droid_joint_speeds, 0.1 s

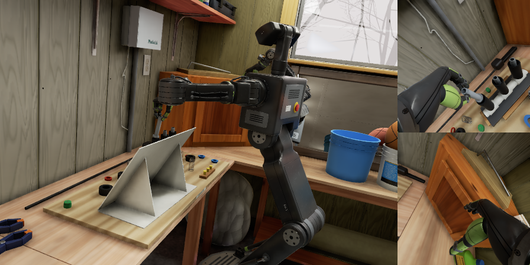R joints 40 80 4 113 83 -100 22, 385 -427 445, 0 0 -100, 100 0 0, 96, tips 15 -12 123, 21 106 124, 4 106 125, -13 107 122, -28 104 102. L joints 84 71 -88 133 41 -68 72, 461 246 275, 20 -1 -98, -98 0 -21, 13, tips 15 -33 124, 24 -61 125, 7 -62 125, -10 -42 56, -22 -41 51. Torso joints 456. Base. Camera -572 1315 584, 58 -78 -24, -78 -62 12

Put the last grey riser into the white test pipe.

[0.01, 0.00, -0.02, 0.00, 0.00, 0.00, 0.00, 0.00, 0.000, 0.000, 0.000, 0.000, 0.000, 0.000, 0.000, 0.000, 0.000, 0.000, 0.000, 0.000, 0.000, 0.000, 0.000, -0.05, 0.01, -0.02, 0.01, -0.10, 0.02, 0.06, 1.00, 0.000, 0.000, 0.000, 0.000, 0.000, 0.000, 0.000, 0.000, 0.000, 0.000, 0.000, 0.000, 0.000, 0.000, 0.000, 0.000, 0.000, 0.000, 0.00]
